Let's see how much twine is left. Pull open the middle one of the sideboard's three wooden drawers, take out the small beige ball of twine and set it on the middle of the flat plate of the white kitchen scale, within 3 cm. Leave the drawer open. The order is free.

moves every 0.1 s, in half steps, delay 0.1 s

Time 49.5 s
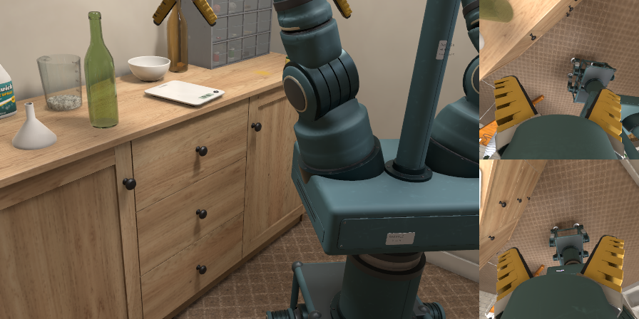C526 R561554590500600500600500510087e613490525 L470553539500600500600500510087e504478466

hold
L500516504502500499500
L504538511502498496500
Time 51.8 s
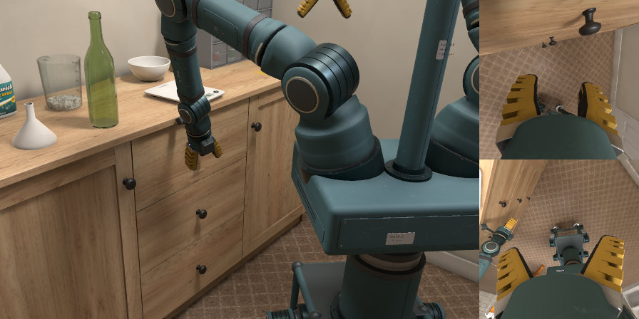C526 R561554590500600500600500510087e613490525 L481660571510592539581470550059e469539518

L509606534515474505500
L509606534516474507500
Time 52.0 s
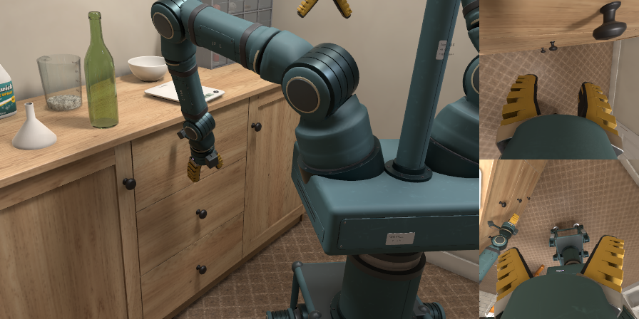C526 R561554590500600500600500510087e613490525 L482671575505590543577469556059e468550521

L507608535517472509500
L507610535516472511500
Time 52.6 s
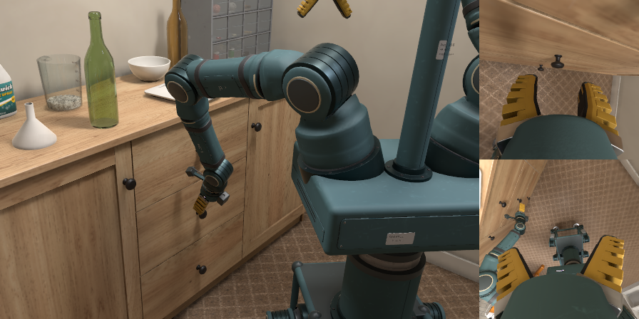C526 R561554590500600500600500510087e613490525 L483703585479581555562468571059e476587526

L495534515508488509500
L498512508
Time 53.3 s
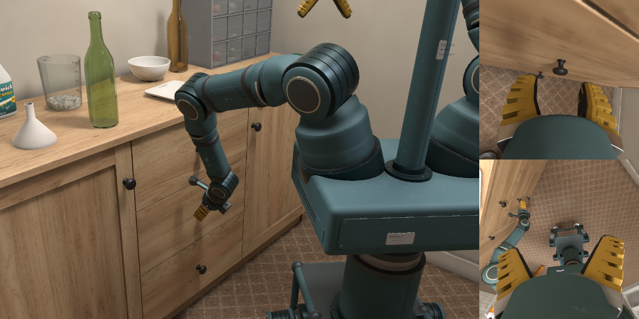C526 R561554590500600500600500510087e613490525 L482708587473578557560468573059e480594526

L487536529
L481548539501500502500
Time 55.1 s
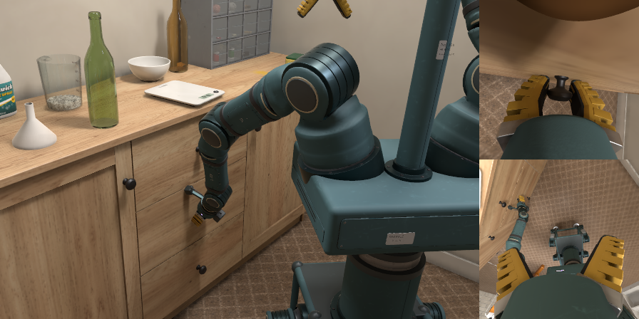C526 R561554590500600500600500510087e613490525 L477722598472577557560468573027e494612527

hold
hold
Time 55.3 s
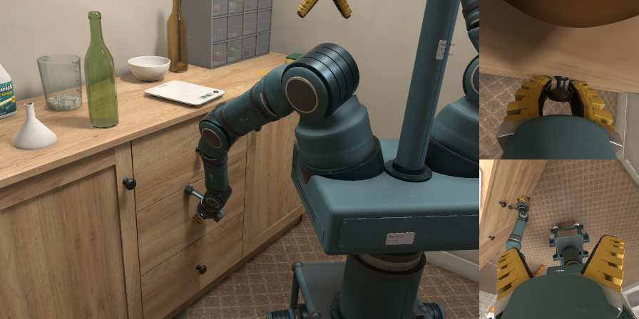C526 R561554590500600500600500510087e613490525 L477722598472577557560468573027e494612527

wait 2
L518500487
L536500471
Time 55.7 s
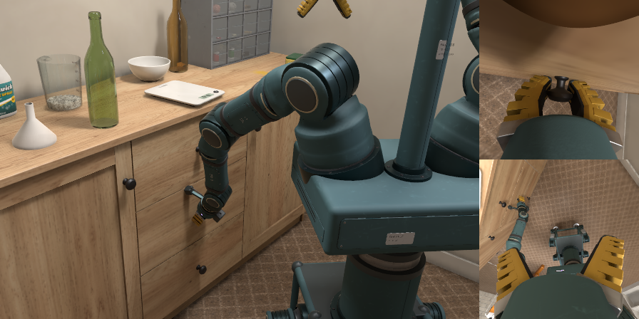C526 R561554590500600500600500510087e613490525 L477722598472577557560468573026e494611527

L562502449
L579502434
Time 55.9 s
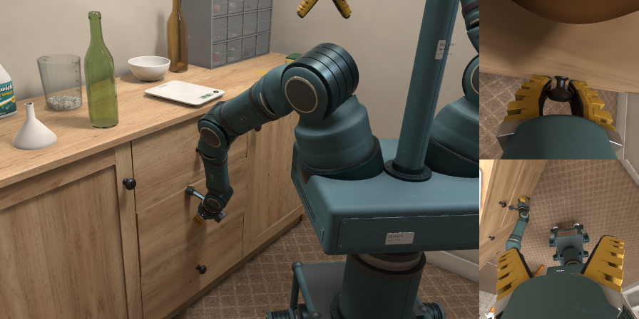C526 R561554590500600500600500510087e613490525 L481722595472577557560468573026e491610527

L590502428
L593502426
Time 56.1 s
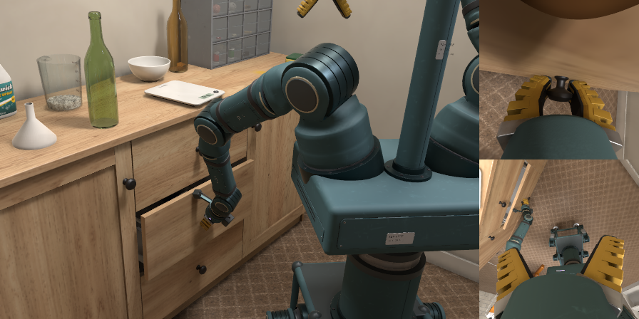C526 R561554590500600500600500510087e613490525 L489722588472577557560468573026e489608526

L593502426
L593502426
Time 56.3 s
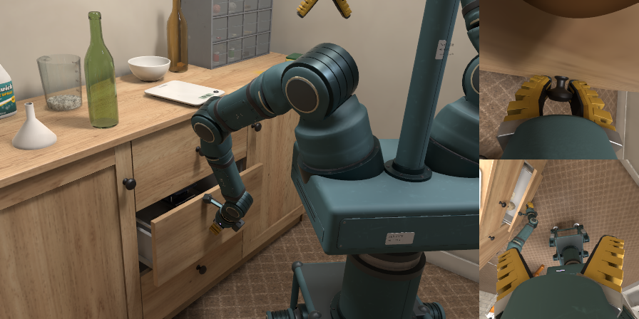C526 R561554590500600500600500510087e613490525 L497722581472577557560467573027e489608526

L593502426
L595502425e510518494
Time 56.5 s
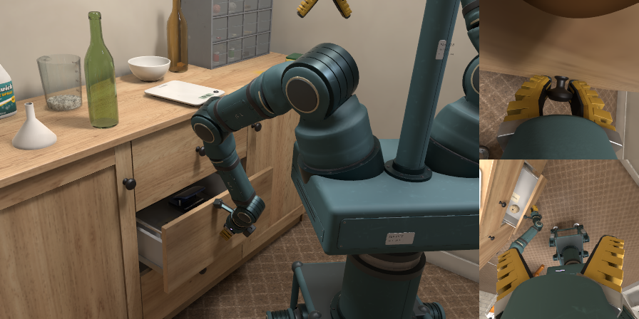C526 R561554590500600500600500510087e613490525 L505722575472577557560467573027e490609526

L596502424e516526492
L595502425e522530494
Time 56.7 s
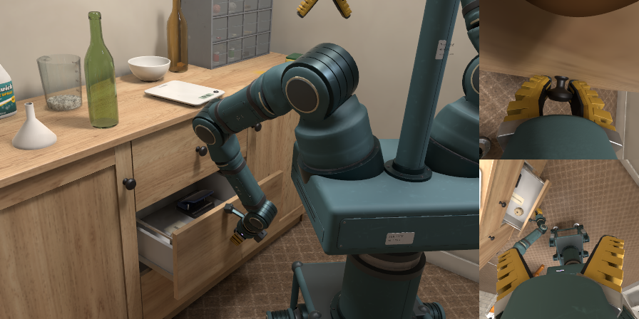C526 R561554590500600500600500510087e613490525 L514722567472577557560467573027e491611525

L596502426e527532495
L596502426
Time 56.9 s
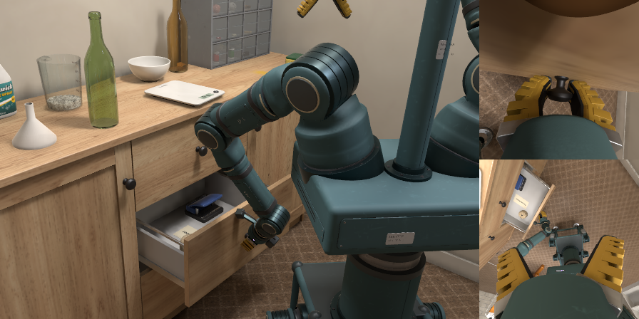C526 R561554590500600500600500510087e613490525 L522722561471577557560468573027e493614524

L580502438
L563502453
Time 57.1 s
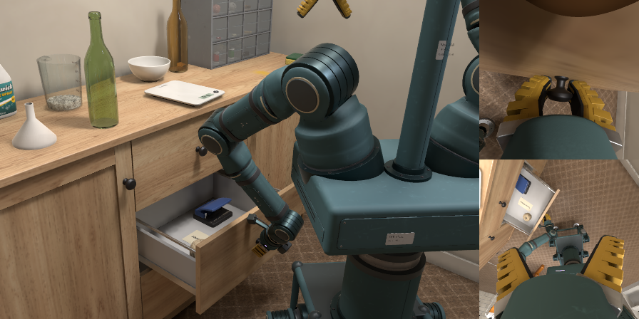C526 R561554590500600500600500510087e613490525 L530722554471577557560468573027e496617524

L537502473
L521502488
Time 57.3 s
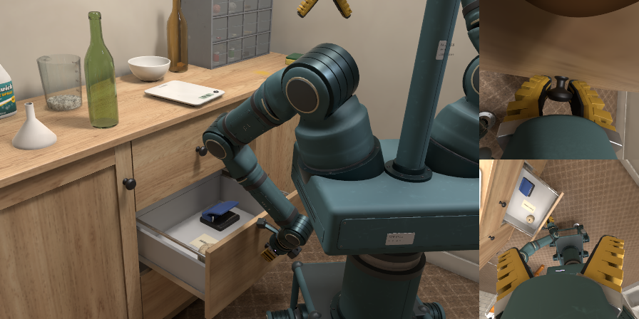C526 R561554590500600500600500510087e613490525 L535722550471577557560468573027e497618524

hold
hold
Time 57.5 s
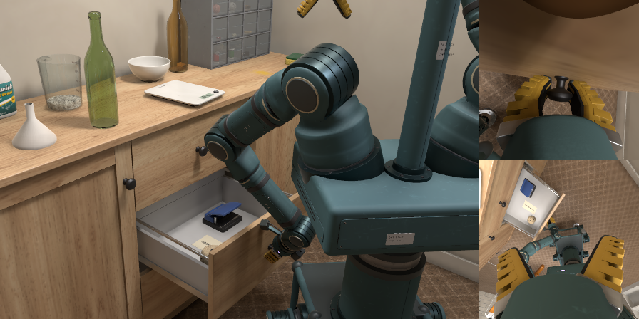C526 R561554590500600500600500510087e613490525 L535722550471577557560468573027e497618524

L511502496499502498529
hold
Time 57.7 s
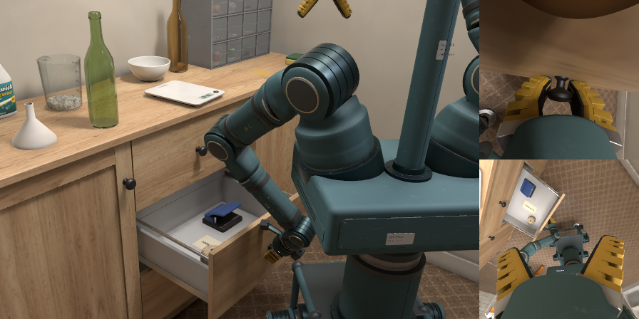C526 R561554590500600500600500510087e613490525 L535722550472577557560467573027e497618524

hold
hold
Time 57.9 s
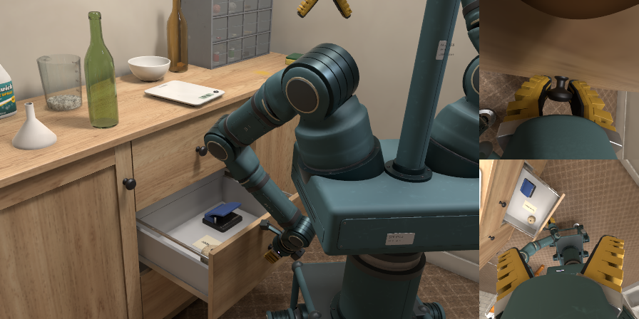C526 R561554590500600500600500510087e613490525 L536722549472577557560467573032e497618524

hold
hold
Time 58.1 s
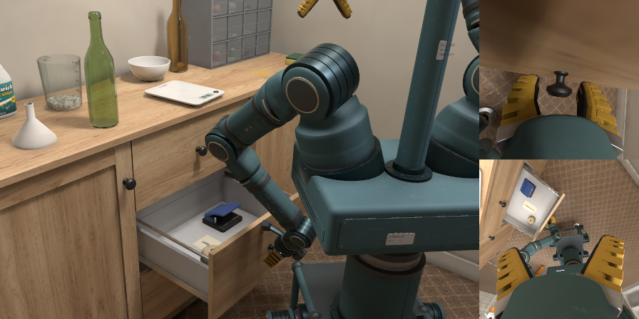C526 R561554590500600500600500510087e613490525 L537722549473577557560467573059e498619524

L502490499
L505468497498498501500
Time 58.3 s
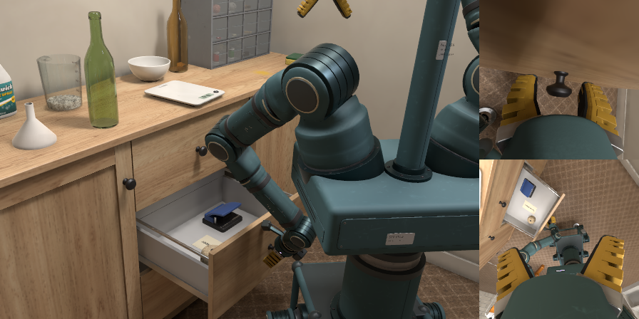C526 R561554590500600500600500510087e613490525 L537722549473577557560467573059e498618524

L509442492498496501500
L513422490497492502500
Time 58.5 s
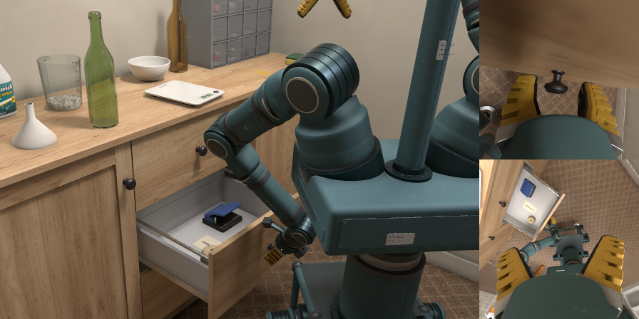C526 R561554590500600500600500510087e613490525 L538716548472578556559468574059e496615525

L514406489497488502500e477458516
L511398491495484503500e476456514
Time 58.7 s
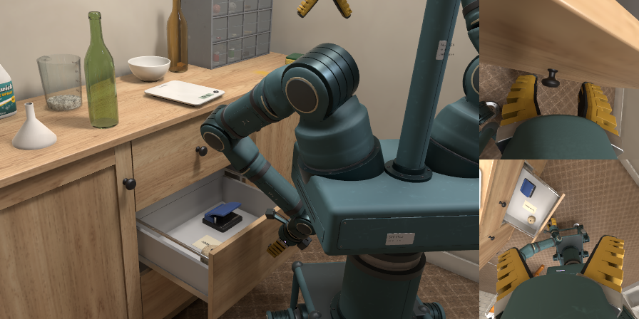C526 R561554590500600500600500510087e613490525 L540707547469578554557470576059e494611527

L501394497493476504500e472454512
L486398508491470505500e470454509
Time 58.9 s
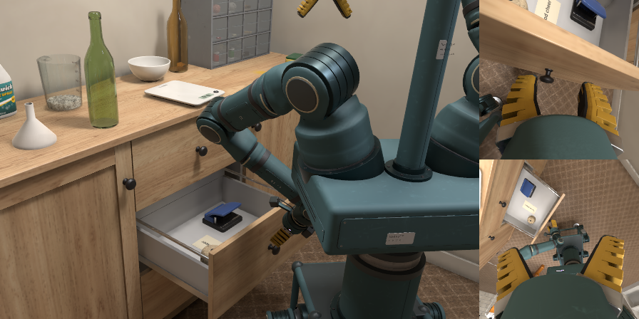C526 R561554590500600500600500510087e613490525 L540696546464579550551472581059e491606529

L472412519490466503500e466456502
L457434530490464503500e465462496
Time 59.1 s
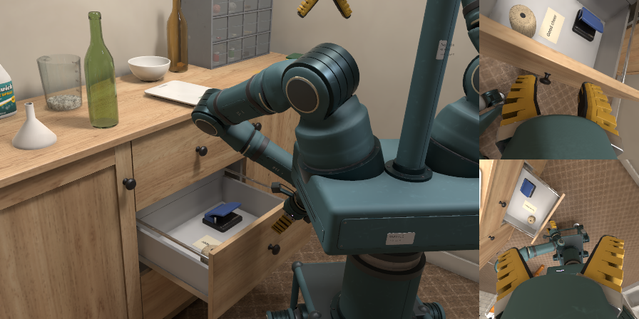C526 R561554590500600500600500510087e613490525 L537686548458580542542476588059e487601529

L445456537492462502500
L440472540491460501500
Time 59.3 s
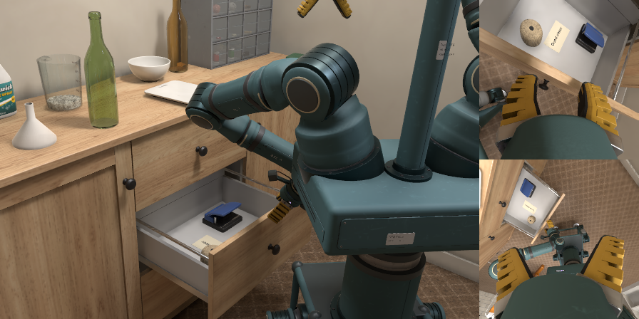C526 R561554590500600500600500510087e613490525 L532682552453581534530479593059e484598528

L436484541493460500500
L436494541492462498500
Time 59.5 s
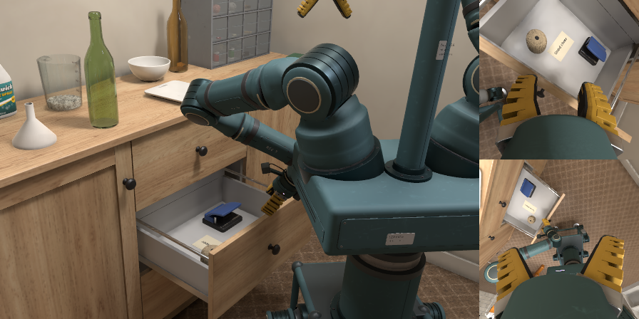C526 R561554590500600500600500510087e613490525 L526680556448582524516482597059e481596527

L437504538493464497500e479498480
L437514535493462497500e486508480
